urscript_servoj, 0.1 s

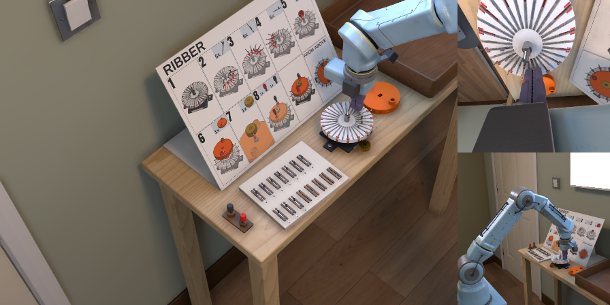R joints 11 38 10 95 -23 55 -110, 599 -43 823, 0 0 -100, 99 12 0, 0. Torso joints 397. Camera 4 796 1887, 51 -40 -77, -69 -72 -8
servoj([0.1949, 0.6591, 0.1714, 1.6657, -0.3968, 0.9666, -1.9147])
rq_move(254)
set_torso([0.397])

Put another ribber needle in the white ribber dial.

servoj([0.1928, 0.6615, 0.1697, 1.6722, -0.3990, 0.9562, -1.9107])
rq_move(255)
